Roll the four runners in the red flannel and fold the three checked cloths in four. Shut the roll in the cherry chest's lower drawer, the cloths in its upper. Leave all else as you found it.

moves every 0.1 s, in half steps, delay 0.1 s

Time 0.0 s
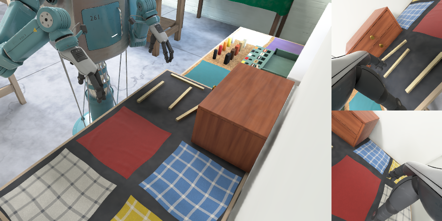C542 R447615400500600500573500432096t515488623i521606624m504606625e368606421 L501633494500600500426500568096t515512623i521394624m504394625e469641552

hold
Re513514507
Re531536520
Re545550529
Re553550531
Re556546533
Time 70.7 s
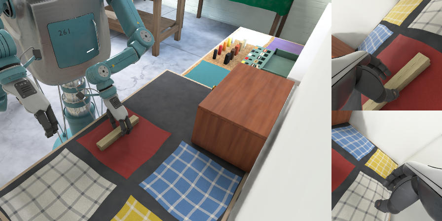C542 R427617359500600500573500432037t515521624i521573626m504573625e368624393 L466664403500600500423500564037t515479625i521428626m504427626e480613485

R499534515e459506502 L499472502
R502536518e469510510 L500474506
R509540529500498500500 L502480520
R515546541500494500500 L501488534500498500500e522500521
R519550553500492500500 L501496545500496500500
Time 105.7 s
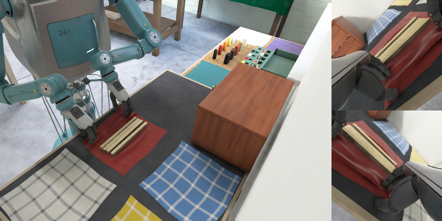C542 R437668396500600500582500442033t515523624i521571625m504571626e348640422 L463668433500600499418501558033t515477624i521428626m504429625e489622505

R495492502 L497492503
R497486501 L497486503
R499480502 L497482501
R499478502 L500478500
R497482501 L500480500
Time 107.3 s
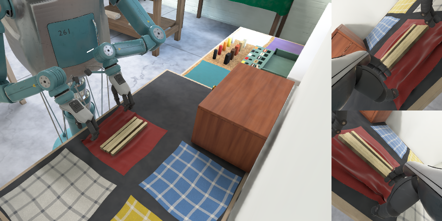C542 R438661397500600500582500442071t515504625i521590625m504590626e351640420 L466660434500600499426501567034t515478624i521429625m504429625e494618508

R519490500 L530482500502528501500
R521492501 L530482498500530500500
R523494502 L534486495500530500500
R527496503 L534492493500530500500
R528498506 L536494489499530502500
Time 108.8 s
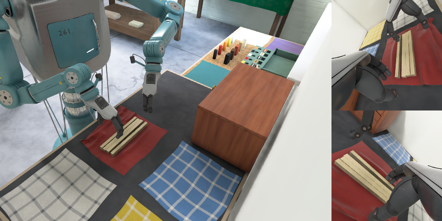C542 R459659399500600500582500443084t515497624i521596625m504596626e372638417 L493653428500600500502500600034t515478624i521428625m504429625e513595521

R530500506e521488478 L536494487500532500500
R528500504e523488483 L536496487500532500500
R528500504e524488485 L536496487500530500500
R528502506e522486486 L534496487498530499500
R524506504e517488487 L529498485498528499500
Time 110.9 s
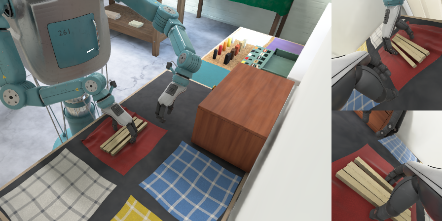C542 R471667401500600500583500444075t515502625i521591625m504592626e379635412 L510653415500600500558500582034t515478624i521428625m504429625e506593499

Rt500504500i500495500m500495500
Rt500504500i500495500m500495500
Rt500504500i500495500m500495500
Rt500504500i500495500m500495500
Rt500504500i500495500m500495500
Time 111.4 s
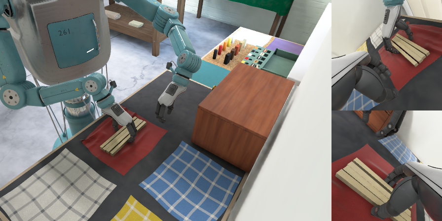C542 R471667401500600500583500444061t515507625i521583625m504584626e379635412 L510653415500600500558500582034t515478624i521428625m504429625e506593499

Rt500504500i500495500m500495500
Rt500504500i500495500m500494500
Rt500504500i500495500m500494500
Rt500504500i500495500m500494500
Rt500502500i500499500m500499499
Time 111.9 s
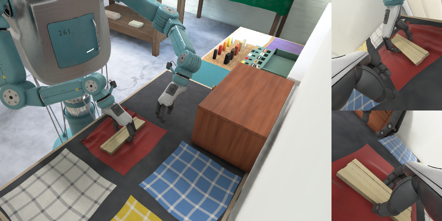C542 R471667401500600500583500444049t515512625i521576625m504576626e379635412 L510653415500600500558500582034t515478624i521428625m504429625e506593499

Rt500507500i500498500m500499499
R500502500t500512499i500495499m500497499
Rt500514498i500493499m500496499
Ri500492499m500495499
Rt501514498i500490498m500493498
R500500500m500493499
hold
Ri499491499m500494499
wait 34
R501498498
R503496499
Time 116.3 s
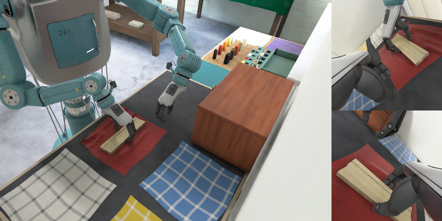C542 R471668401501600500583499444047t515513624i521575625m504575626e379635412 L510653415500600500558500582034t515478624i521428625m504429625e506593499

R503496497
R506496494i500491498e508494490
R510498491t500514498e510490484
R512498489500502500500e510488482
R512500489m500495499e510488484
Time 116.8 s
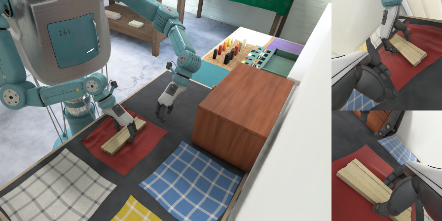C542 R472667400500600500583500444047t515513624i521575625m504575626e380634411 L510653415500600500558500582034t515478624i521428625m504429625e506593499

R512500491500502500500e510490489
R510500491
R507500492500502500500
R504502495
R503502497
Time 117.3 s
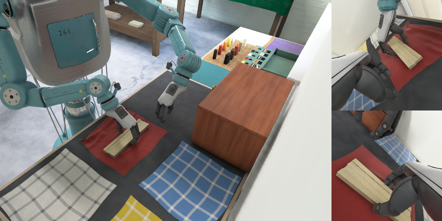C542 R475667397500600500582500442047t515513624i521574625m504575626e383631408 L510653415500600500558500582034t515478624i521428625m504429625e506593499

R503502499
hold
hold
hold
hold
hold
Rt501515499
hold
hold
hold
Rt501515498
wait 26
Rt501514499i500492499
Rt501507500i500496500m500498500
Rt500499500i500501500m500501500
hold
Rt500499500i500501500m500502500
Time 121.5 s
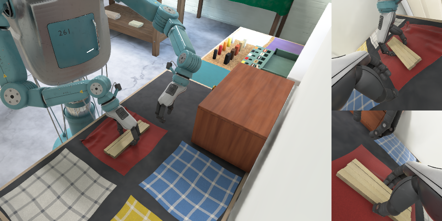C542 R475668397500600500581500442049t515511625i521576625m504576626e383631408 L510653415500600500558500582034t515478624i521428625m504429625e506593499

Rt500498500i500502500m500502500
Rt500497500i500503500m500503500
Rt500495500i500508500m500508500
Rt500497500
Rt500500499i500505500
Rt500501500
Rt500501500
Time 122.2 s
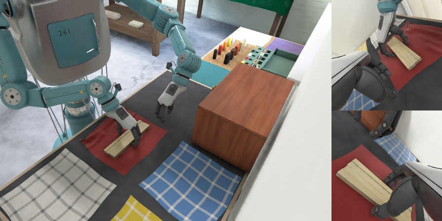C542 R475668397500600500581500442062t515508624i521585625m504585626e383631408 L510653415500600500558500582034t515478624i521428625m504429625e506593499

R500498500
R500494500
R500486500
R500480500
R500474500
R500470500
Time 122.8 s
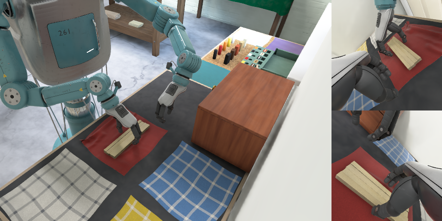C542 R475664397500600500581500442062t515508624i521585625m504585626e383631408 L510653415500600500558500582034t515478624i521428625m504429625e506593499

R500468500
R500476500
hold
hold
hold
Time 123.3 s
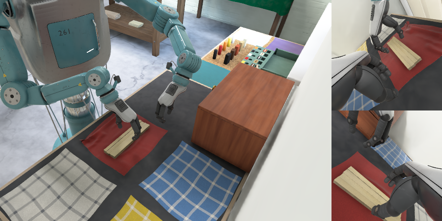C542 R475659397500600500581500442062t515508624i521585625m504585626e385630407 L510653415500600500558500582034t515478624i521428625m504429625e506593499

R500500500
R500498500e501506496 L501498498e506500502
Re505512493 Le511504504
Re507520492 Le514510507
Re510524491 L500498500e518514510
Re512528489 Le519518511
R500496500e515532488 Le522520510
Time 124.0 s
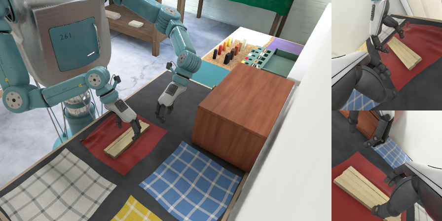C542 R475659397500600500581500442062t515508624i521585625m504585626e386634405 L510653415500600500558500582034t515478624i521428625m504429625e509595500

Re517534487 L500498500e523522508
Re519536488 Le523524508
Re521536488 Le521524507
R500500500e522534486 L500500500500500500500e520524505
Re520532486 Le518522504
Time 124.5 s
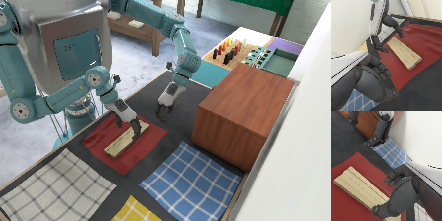C542 R475658397500600500582500442062t515508624i521585625m504585626e390643402 L510653415500600500558500582034t515478624i521428625m504429625e514601502

Re519528488 Le516520503
Re518524491 L500500500e515518501
R502502501e515520493 Le510514501
Re510514495 L500502500
R500502500 L500502500
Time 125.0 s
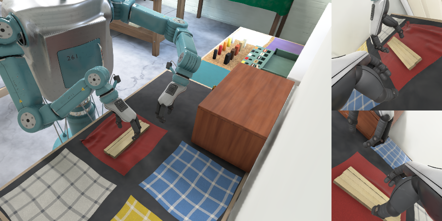C542 R475659397500600500581500442062t515508624i521585625m504585626e395650399 L510653415500600500558500582034t515478624i521428625m504429625e519606503

hold
hold
hold
hold
hold
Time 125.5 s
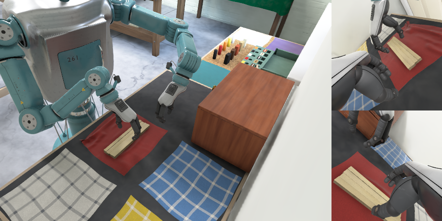C542 R475659397500600500581500442062t515508624i521585625m504585626e396651399 L510653415500600500558500582034t515478624i521428625m504429625e519607503

R499500496500494500500t500504500i500496500m500495500 Lt500501500i500499500m500499500
R501500492500488500500t500510500i500490500m500490500e491492478 L499502497
R499498485500482500500t500512500i500488500m500488500e484484462 L499502496
R498498480500474500500t500509500i500495500m500494499e479484463 L498502495
R499498478500470500500t500503500i500496500m500496500e476486470 L498502495
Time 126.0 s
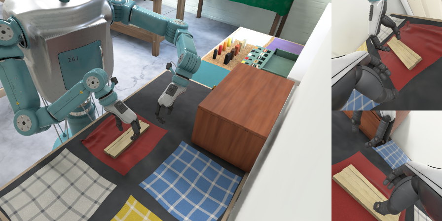C542 R475659395500600500587500451042t515518625i521575626m504575626e394649395 L510654414500600500558500582036t515479624i521428625m504428625e519607503

R498498476500468500500t500498500i500499500m500499500 L498504495
R498498476500468500500t500502499i500496499m500497499 L498504495
R500498477500468500500t500502500i500499500m500499500 L498504495
R500498477502468501500t500504500i500498500m500499500 L498504495
R498498476503468499500t500507499i500495499m500498499 L498504495
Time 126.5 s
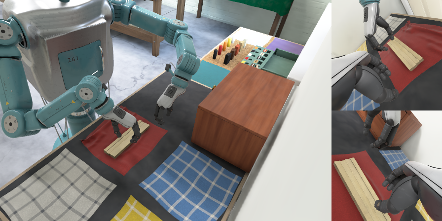C542 R475658389500600499598500479036t515521624i521572625m504572625e389645388 L509654413500600500558500582036t515479624i521428625m504428625e518607501

R498498476501468498500t499500500i500501500m500501500 L498502493
R500498477500468500500t500498500m500501500 L498502493
R500498477500468500500 L498502495
R500498477500468500500 L498504495
R499498474500468500500 L498504495
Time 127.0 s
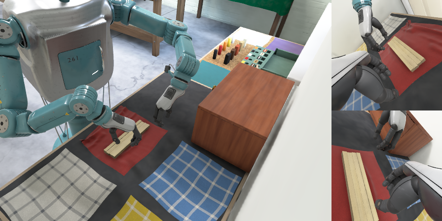C542 R475657382500600500600500508035t515522624i521572625m504572625e387641383 L508655411500600500558500582036t515479624i521428625m504428625e518608500

R498498476500468500500 L498504495
R500498477500468500500 L498504495
R501500479500468500500 L496504492
R505504480500466500500 L497506490
R507506481500466500500 L495508490
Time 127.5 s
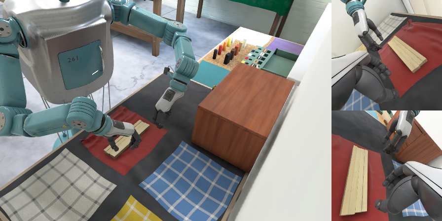C542 R475657376500600500593500538036t515521624i521572625m504572625e389636380 L507656409500600500558500582036t515479624i521428625m504428625e517608498

R507506481500468500500 L494508492
R507506481500468500500 L494508492
R509506482500468500500 L495508490
R509506482500468500500 L495508490
R507506481497468501500 L497508490
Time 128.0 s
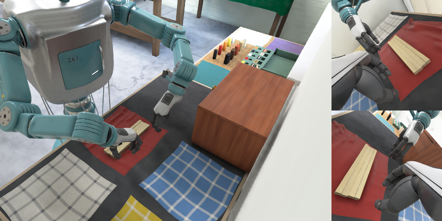C542 R477659371500600501577499564036t515521624i521572625m504572625e396630379 L506658407500600500558500582036t515479624i521428625m504428625e516609496

R507506481497468501500 L496508492
R507508486500472500500 L494510492
R505512487500478500500 L496514492
R503518492498486499500 L499520496
R501524496 L501522498
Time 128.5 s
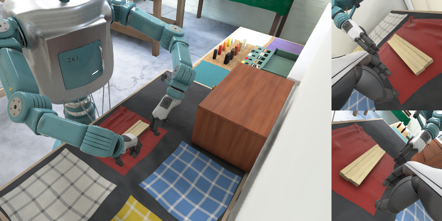C542 R478661367500600500559500581036t515521624i521572625m504572625e406621380 L505661405500600500558500582036t515479624i521428625m504428625e514611493

R501526498 L500524500
R501524498 L500524500
R500518500 L500520500
R500514500 L500512500
L498506499
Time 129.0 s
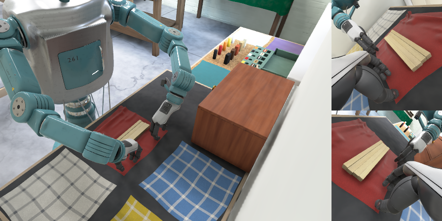C542 R478667367500600500558500582036t515521624i521572625m504572625e407622381 L505667405500600500558500582036t515479624i521428625m504428625e513614493

hold
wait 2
R500502500 L500502500
R500508500 L500506500
R500512500 L500510500
R500510500 L500508500
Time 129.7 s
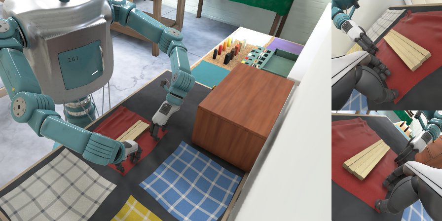C542 R478668367500600500558500582036t515521624i521572625m504572625e408622382 L505668405500600500558500582036t515479624i521428625m504428625e513614493

R500510500 L502510501m500499500
L502510501500502500500
hold
Lm501499500
R500508500 L502508501
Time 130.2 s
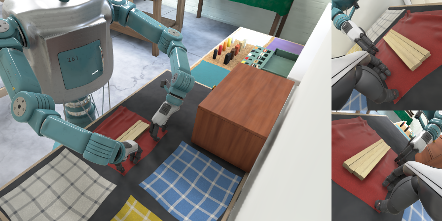C542 R478668367501600499558500582036t515521624i521572625m504572625e408622382 L505668405500600500558500581036t515479624i521428625m504428625e512615492

Rt500501501
hold
Lm499500500
R498508499502500501500t500502500
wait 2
R502508501t500507499i500495500m500496500 L500508500t500495500i500505500m500505500
R503508503 L499508497
R502508505t500506500i500495500m500496500 L498508495i500505500m500505500
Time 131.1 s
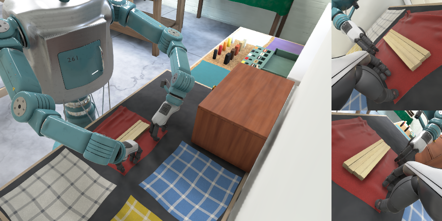C542 R479668367500600499558500582032t515523624i521570625m504570625e408622382 L505668404500600500558500581033t515478624i521430625m504430625e512615492

R502508505t500504500i500495500m500496500 L498508495t500495500i500505500m500505500
R502508505t500504500i500495500m500496500 L498508495i500505500m500505500
R504508506t501505500i500495500m500496500 L498508495t500496500i500506500m500505500
R502508505t501505500i500495500m500496500 L497508497t500495500i500506500m500505500
R502508505t501505500i500495500m500496500 L497508497t500495500i500506500m500505500
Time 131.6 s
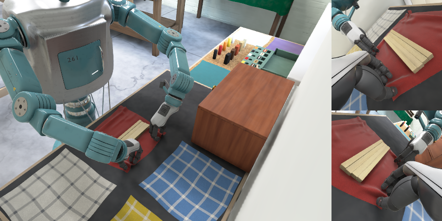C542 R479668368500600499558500581020t515528625i521563625m504564625e408623382 L504668403500600500558500581020t515473624i521437626m504438625e512615491

R502508505t500505500i500495500m500496500 L498508495t500495500i500506500m500505500
R504508506t500506500i500494500m500495500 L498508495t500495500i500506500m500505500
R504510506t500506500i500494500m500495500 L499508496t500495500i500507500m500505500
R502510505t500506499i500494499m500495500 L499508497t500495500i500507500m500505500
Rt500507499i500493499m500495500 Lt500494500i500507499m500505500
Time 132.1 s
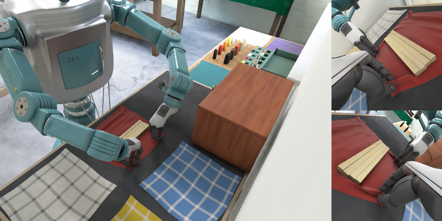C542 R480668370500600499558500582006t515534625i521555626m504557625e409623383 L503668402500600500558501581005t515465625i521445626m504446625e511615490

Ri500494499m500495500 Lt500494500i500507498m500505500
Rt501505500i500495499m500495500 Lt500494500m500505500
R500508500t501500500m500495500 Lt501491497i499507497m501503498
Rm500495500 L503510499t503476490i498517492m501508495
Rt502516495i498490496m500495497 Lt505463481i496525487m501512493
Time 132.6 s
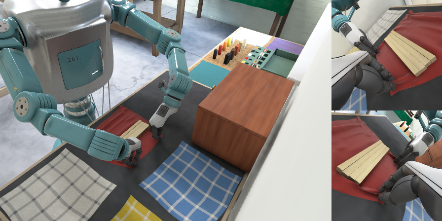C542 R481668370501600500558500582000t514537625i522550625m504550626e409623383 L503668402500600500558500581000t515463625i521449626m504450625e511615490

Rt504530487i497482491m501492494 Lt506460478i497528485m501514493
Rt506540479i497475486m501489492
hold
Lt506459478
hold
hold
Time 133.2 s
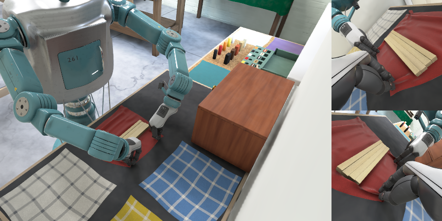C542 R481668370501600500558500582000t515540624i521550625m506549625e409623383 L503668401500600500558500581000t515462625i521450625m504453625e511615489

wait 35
R498504499 L501504503
R496500501 L501500504
R493490502 L498492506501498498500
R492482504500500500500 L495482507499498497500
R490478505497500497500 L491476507498500495500
R485480507494500492500 L488478509494500492500
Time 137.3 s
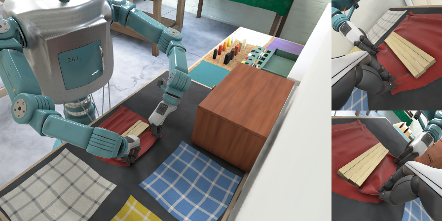C542 R479666371501600500558500582000t515540624i521550625m506550625e407624382 L502666403501600499558500582000t515462625i521450625m504453625e512614491

R481482510493500489500 L485482512493500489500
R481482512493500489500 L483482513493500489500
R481484512491500488500 L482484515491500488500
R479488512492500487500 L479488516490500486500
R476494515490500486500 L477494517490500486500e513486524
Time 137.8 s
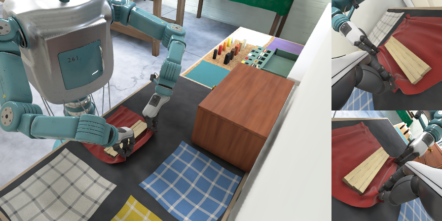C542 R475661374511599492557500582000t515540624i521550625m506550625e397630380 L498661405512599492558500582000t515462625i521450625m504453625e516611497

R475498517490502486500 L477498517490500486500
R475500517490500486500 L477500517490500486500
R475500517491500484500 L475502517490500486500
R473502516489500483500 L477504517490500486500
R473506516490500486500 L474506519490500486500
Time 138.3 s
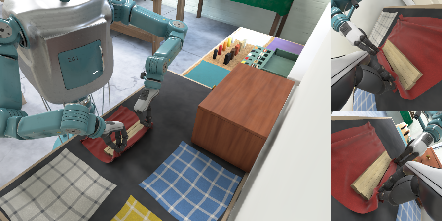C542 R469660378524595483558500582000t514540624i521550625m506550625e384638379 L492660409525595483558500582000t515462625i521450626m504453625e519609503

R476508515491500488500 L477508517492500487500
R478512514491500488500 L478510515492500487500
R478512515492500487500 L478514515492500487500
R478512515491500488500 L477514517491500488500
R478512514493500491500 L479512516493500491500e500512506
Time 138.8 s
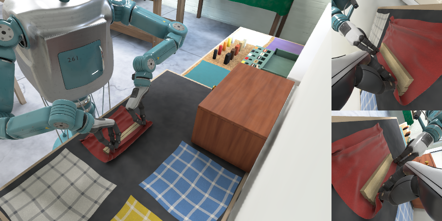C542 R463662382536590475558500582000t514540624i521550625m506550625e371643381 L486662413537590475558499582000t515462625i521450626m504453625e519613507

R480512514494500492500 L482512515494500492500
R484510509 L486508510
R489506507499500497500 L489506507499500497500
hold
L499502502
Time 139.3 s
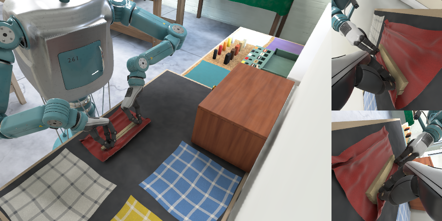C542 R460664385540587472558500582000t514540624i521550625m506550625e363646383 L482664416541587471558500582000t515462625i521450626m504453625e518616508

Lt505462480i496526486m501510493
Lt504469486i497521489m501508495
Lt503476491i498517493m501505497
Lt503473488i497519491m500507496
Lt503474490i498518492
